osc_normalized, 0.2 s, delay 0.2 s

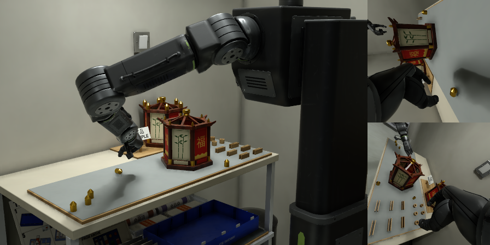R 545 -318 285, 0 0 -100, 51 86 0, 22, tips 12 16 104, 12 63 106, 5 36 62, -8 34 55, -18 33 50. L 533 232 93, 73 11 -68, -16 99 -1, 18, tips 13 -18 104, 13 -61 105, 5 -37 63, -8 -34 56, -18 -33 50. Base. Camera -705 883 507, 79 -57 -22, -58 -81 0

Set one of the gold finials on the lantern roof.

[0.002, -0.001, -0.001, 0.000, 0.000, 0.000, 0.47, 0.000, 0.000, 0.000, 0.000, 0.000, 0.000, 0.000, 0.000, 0.000, 0.000, 0.000, 0.000, 0.000, 0.000, 0.000, 0.001, 0.000, -0.002, 0.006, -0.009, 0.008, 0.55, 0.000, 0.000, 0.000, 0.000, 0.000, 0.000, 0.000, 0.000, 0.000, 0.000, 0.000, 0.000, 0.000, 0.000, 0.000, 0.000, 0.000, 0.000]
